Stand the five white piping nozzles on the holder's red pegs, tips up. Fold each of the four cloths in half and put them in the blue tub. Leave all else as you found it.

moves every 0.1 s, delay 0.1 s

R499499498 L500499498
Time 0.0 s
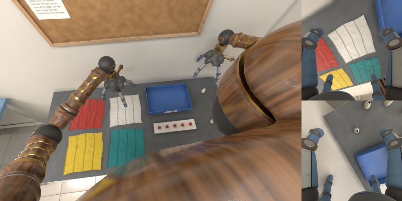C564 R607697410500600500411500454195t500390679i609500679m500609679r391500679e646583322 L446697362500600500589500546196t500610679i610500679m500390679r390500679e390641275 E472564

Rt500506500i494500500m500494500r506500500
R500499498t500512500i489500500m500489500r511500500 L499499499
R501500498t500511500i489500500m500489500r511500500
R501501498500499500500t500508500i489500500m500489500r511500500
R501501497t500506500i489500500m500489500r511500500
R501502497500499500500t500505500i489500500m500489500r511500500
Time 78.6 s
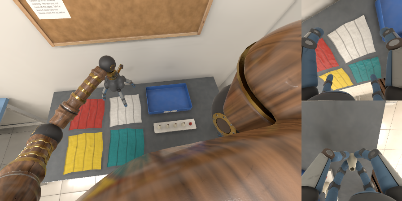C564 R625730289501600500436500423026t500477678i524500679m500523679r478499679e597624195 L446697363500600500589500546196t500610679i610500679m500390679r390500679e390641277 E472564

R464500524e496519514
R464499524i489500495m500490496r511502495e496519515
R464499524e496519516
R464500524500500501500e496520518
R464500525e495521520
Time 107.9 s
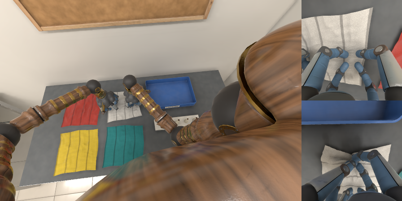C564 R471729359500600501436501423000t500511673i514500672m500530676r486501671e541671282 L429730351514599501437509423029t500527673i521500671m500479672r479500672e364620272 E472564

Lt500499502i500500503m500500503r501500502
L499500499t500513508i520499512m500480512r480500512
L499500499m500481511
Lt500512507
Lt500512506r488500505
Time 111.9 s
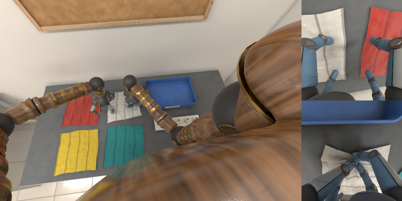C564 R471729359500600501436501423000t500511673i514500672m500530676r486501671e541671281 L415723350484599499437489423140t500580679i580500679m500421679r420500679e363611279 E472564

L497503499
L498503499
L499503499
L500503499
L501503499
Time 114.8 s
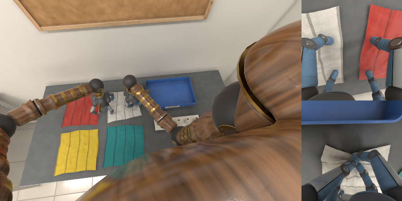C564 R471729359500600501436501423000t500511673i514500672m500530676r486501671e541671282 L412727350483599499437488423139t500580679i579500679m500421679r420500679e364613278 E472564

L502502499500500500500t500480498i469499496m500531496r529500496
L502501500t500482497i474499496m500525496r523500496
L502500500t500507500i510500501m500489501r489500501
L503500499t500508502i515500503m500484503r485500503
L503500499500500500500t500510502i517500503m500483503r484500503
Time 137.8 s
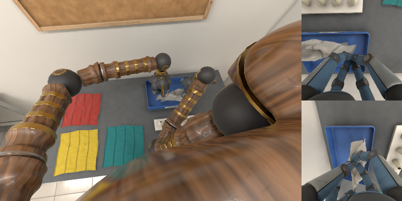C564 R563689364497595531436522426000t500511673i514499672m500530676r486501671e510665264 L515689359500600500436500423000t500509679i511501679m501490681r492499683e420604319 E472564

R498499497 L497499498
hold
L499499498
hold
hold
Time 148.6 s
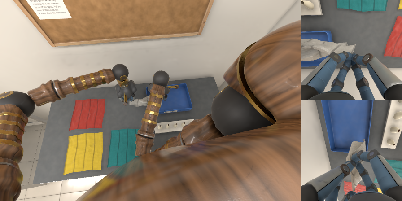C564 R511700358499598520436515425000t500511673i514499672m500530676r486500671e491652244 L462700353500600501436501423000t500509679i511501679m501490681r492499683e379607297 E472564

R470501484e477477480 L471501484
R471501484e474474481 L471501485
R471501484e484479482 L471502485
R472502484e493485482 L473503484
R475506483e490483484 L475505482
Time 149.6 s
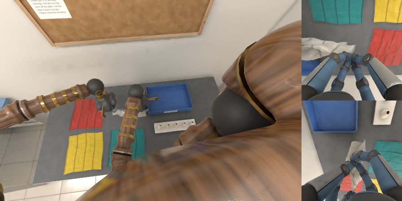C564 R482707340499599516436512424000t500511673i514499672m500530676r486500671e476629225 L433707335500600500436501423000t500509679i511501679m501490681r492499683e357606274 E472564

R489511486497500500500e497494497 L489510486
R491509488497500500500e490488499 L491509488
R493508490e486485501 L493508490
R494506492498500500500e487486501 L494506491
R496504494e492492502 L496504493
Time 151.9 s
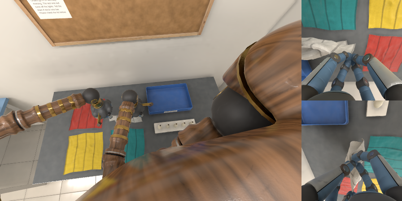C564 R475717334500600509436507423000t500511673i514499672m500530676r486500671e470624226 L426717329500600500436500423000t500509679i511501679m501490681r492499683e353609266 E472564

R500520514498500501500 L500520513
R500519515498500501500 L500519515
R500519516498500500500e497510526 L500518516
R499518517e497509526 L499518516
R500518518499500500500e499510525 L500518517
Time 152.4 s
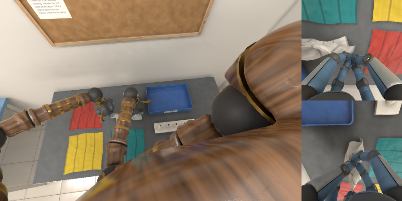C564 R474728341500600505436504423000t500511673i514499672m500530676r486500671e470630237 L425728337500600500436500423000t500509679i511501679m501490681r492499683e359615270 E472564

R500517518499500501500e500511526 L500517518
R499517518498500501500e500510527 L499516518
R500517518e501510528 L499516518
R499516519499499500500e501509527 L500516519
R500516519499500500500 L499515519
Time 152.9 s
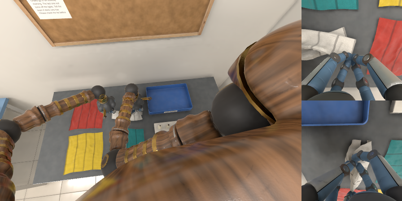C564 R473738351500600501436501423000t500511673i514499672m500530676r486500671e470636251 L424738346500600500436500423000t500509679i511501679m501490681r492499683e366619275 E472564

R499516518 L499515518
R500515516 L500515516
R500513514 L500513514
R500510511 L500510511
R500508509 L500508508
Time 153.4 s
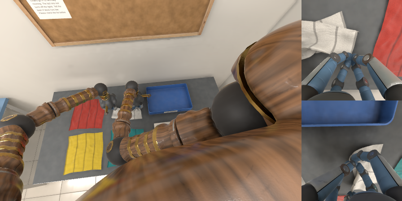C564 R472747360500600500436500423000t500511673i514499672m500530676r486500671e471640263 L423747356500600500436500423000t500509679i511501679m501490681r492499683e375623281 E472564

R500506506 L501506506e508501507
R501503503 L501503504
R501501501
R501500500
L501499499
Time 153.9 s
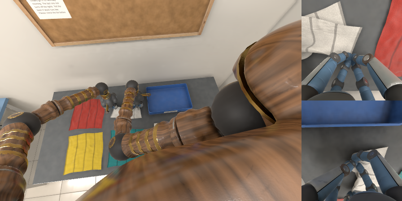C564 R472750364500600500436500423000t500511673i514499672m500530676r486500671e472641266 L423750359500600500436500423000t500509679i511501679m501490681r492499683e378624283 E472564

hold
Rm500480490 Lt500478486i470499479m499534476r538501475
Rt500496501i494501496m500485493r504500498 Lt500489491i481499486m499522484r525501484
Rt500477506i508501503m500495499r492500505 Lt500508497i503499496m499497494r496501497
Rt500463506i517502506m500502502r483500507 Lt500521500i519499500m499475501r479501496
Rt500461504i518503506m500506504r484502506 Lt500518501i521498501m499477499r477500497
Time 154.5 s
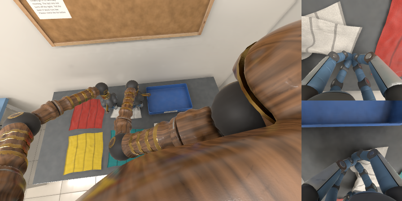C564 R472750364500600500436500423005t500500676i518498674m500525674r482499674e473641266 L423750359500600500436500423004t500513677i513501676m502489677r490500682e378624283 E472564

Rt500481500 Lt500515502i517499503r480500499
Rt500490500i505500502m500503502r495500502 Lm500493499
Lr496500500
hold
hold
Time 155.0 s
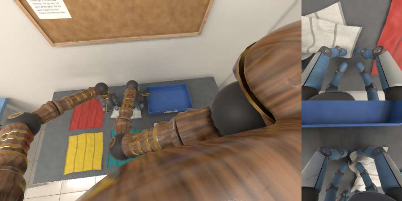C564 R472750364500600500436500423045t500468679i532500679m500533679r468500679e473641266 L423750359500600500436500423045t500532679i532500679m500467678r468500679e378624283 E472564

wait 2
R501493499t500495500i505500500m500505500r495500500 L501494499t500505500i505500500m500495501r495500500
R502486499t500489500i511500500m500511500r489500500e494494501 L501488498t500511500i511500500m500490501r489500500
R502479498t500485500i516500500m500516500r484500500 L500482497t500516500i516500500m500485500r484500500
R502475497t500483500i518500500m500518500r482500500 L501479496t500517500i518500500m500483500r482500500
R502480496499502500500 L500482496t500512500i514500500m500486500r486500500
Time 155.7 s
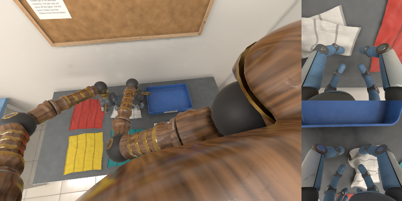C564 R472744363500600500436500423070t500455679i544500679m500544679r456500679e471639264 L423745358500600500436500423070t500545679i544500679m500456679r456500679e375622282 E472564

R503487495499504500500 L501488495i508500500
R503490495500507500500i503500500 L502492495
R504491494500510500500e491490499 L501492494
R504492492500512500500e489488500 L500493493
R503492492500514500500 L501494493
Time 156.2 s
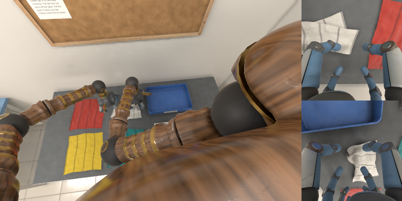C564 R473737361500600500427500432089t500446679i554500679m500554679r446500679e467635261 L423739356500600500436500423090t500554679i555500679m500445679r445500679e371619280 E472564

R503494492500516500500 L501494493
R503494492500517500500 L501494493
R504495491499518500500 L501495492e496496500
R504495491499519500500 L502496492
R504496491500519500500e488484502 L501497493
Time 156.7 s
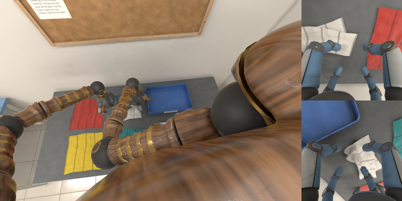C564 R475734356499600500409499458089t500446679i554500679m500554679r446500679e462628259 L422736352500600500436500423090t500554679i555500679m500445679r445500679e368617278 E472564

R504497490500519500500 L501497493
R503498490500519500500 L501497493
R503498491500518500500 L501498493
R503498491500516500500 L501499493
R504499491500515500500 L501499494
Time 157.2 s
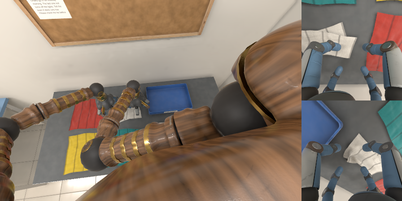C564 R476733352499600500400499493089t500446679i554500679m500554679r446500679e456621258 L422735349500600500436500423090t500554679i555500679m500445679r445500679e365617276 E472564

R503500490499515500500e491487504 L501499495
R504500491499515500500e491487505 L501499495
R503499491500514500500e493488503 L501499494
R504499491500514499500 L501499494
R503499491500515500500 L501499494
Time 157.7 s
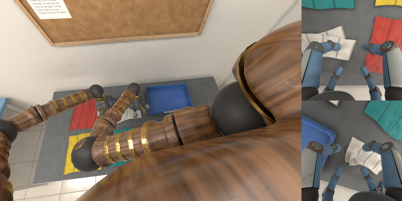C564 R477733347499600500402499521089t500446679i554500679m500555679r446500679e453614258 L422735346500600500436500423090t500554679i555500679m500445679r445500679e364617274 E472564

R503500491500515500500 L501500495
R503500491500514500500 L501499495
R503500490500514500500 L501499495
R503499491500514500500 L500499495
R502499490500514500500 L500500495
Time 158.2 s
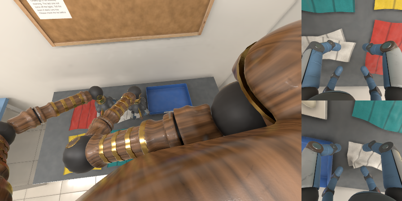C564 R478733342499600501412499547089t500446679i554500679m500555679r446500679e450608257 L422735343500600500436500423090t500554679i555500679m500445679r445500679e363617272 E472564

R503499492500512500500e494488506 L501499496
R502499493499510500500 L501499497
R502500495500507500500 L501499498
R502500497500504500500
hold
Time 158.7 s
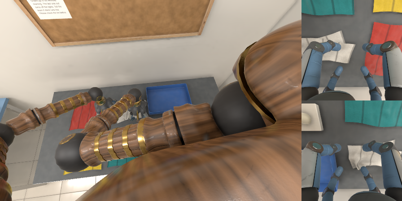C564 R479733338500600501422499563089t500446679i554500679m500555679r446500679e447603258 L422735342500600500436500423090t500554679i555500679m500445679r445500679e362617271 E472564

hold
hold
R503499502
R505499506
R507499511
R509498515
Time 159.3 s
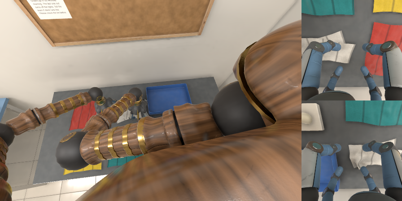C564 R480733340500600500423500563089t500446679i554500679m500555679r446500679e447603260 L422735342500600500436500423090t500554679i555500679m500445679r445500679e362617271 E472564

R513497521
R516497526
R517497529e502508530
R517496531e502507532
R518496531e504509532
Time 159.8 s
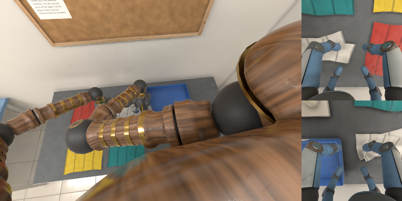C564 R486731353500600500423500563089t500446679i554500679m500555679r446500679e448607271 L422735342500600500436500423090t500554679i555500679m500445679r445500679e362617271 E472564

R519497531e506509532
R518496531 L501499499
R518496531
R519497532
R518497532
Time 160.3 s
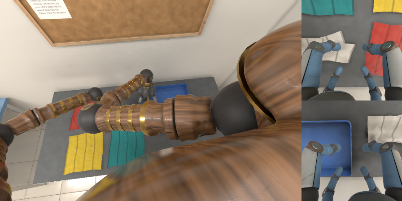C564 R496730370500600500423500563089t500446679i554500679m500555679r446500679e451612287 L422735341500600500436500423090t500554679i555500679m500445679r445500679e362617271 E472564

R517497529e509504531
R515496526
R513496523
R512498517
R508498512
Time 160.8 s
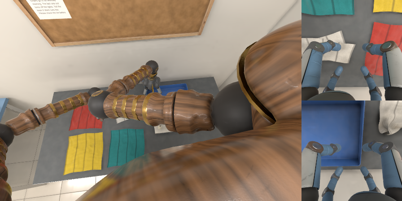C564 R503728385500600500423500563089t500446679i554500679m500555679r446500679e456615302 L422735341500600500436500423090t500554679i555500679m500445679r445500679e362617270 E472564

R505499507
R503499503
hold
hold
Re503506499
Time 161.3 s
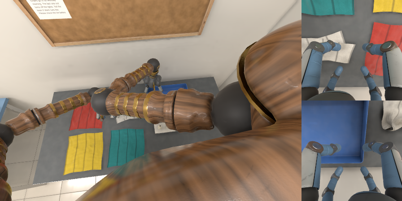C564 R505728388500600500423500563089t500446679i554500679m500555679r446500679e458615305 L422735341500600500436500423090t500554679i555500679m500445679r445500679e362617270 E472564

Re508517491
Re512526485
R502500499500500500500e516530484
Re518530485
Re519529486
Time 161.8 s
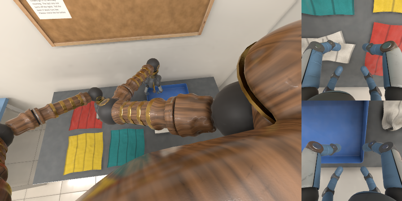C564 R505728388500600500423500564089t500446679i554500679m500555679r446500679e462625299 L422735341500600500436500423090t500554679i555500679m500445679r445500679e362617270 E472564

Re520528488
Re522527489
Re524526490
Re525525491
Re526524493
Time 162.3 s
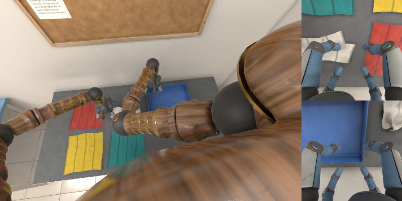C564 R505728388500600500423500564089t500446679i554500679m500555679r446500679e473640290 L422735341500600500436500423090t500554679i555500679m500445679r445500679e362617270 E472564

Re526523494
Re527522495
Re528521497
Re529519498
Re529518499
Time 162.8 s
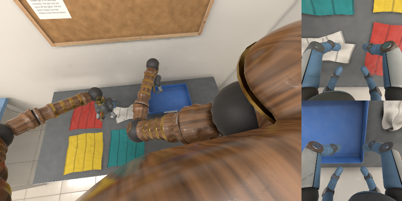C564 R505728388500600500423500564089t500446679i554500679m500555679r446500679e487652285 L421735341500600500436500423090t500554679i555500679m500445679r445500679e362617270 E472564

Re529517500
Re529516502
Re529514503
Re529512504
Re528511505
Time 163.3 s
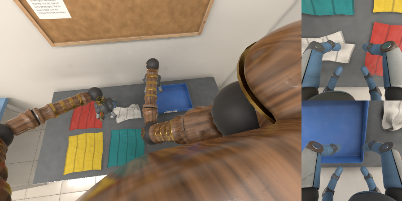C564 R505728388500600500423500564089t500446679i554500679m500555679r446500679e503662284 L421735341500600500436500423090t500554679i555500679m500445679r445500679e361617270 E472564

Re527509505
Re525508506
Re523506506
Re520505506
Re517504506
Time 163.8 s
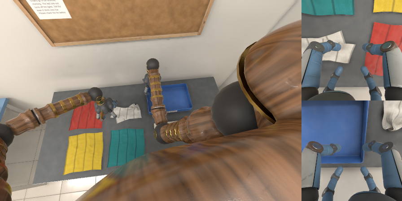C564 R505728388500600500423500563089t500446679i554500679m500555679r446500679e519667285 L421735341500600500436500423090t500554679i555500679m500445679r445500679e361617270 E472564

Re515503506
Re513502506
hold
hold
hold
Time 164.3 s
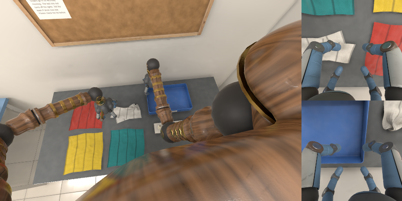C564 R505728388500600500423500563089t500446679i554500679m500555679r446500679e528669287 L421735341500600500436500423090t500554679i555500679m500445679r445500679e361617270 E472564

R500499499500500500500
hold
hold
R501499500e499500503
R500498500e499500504
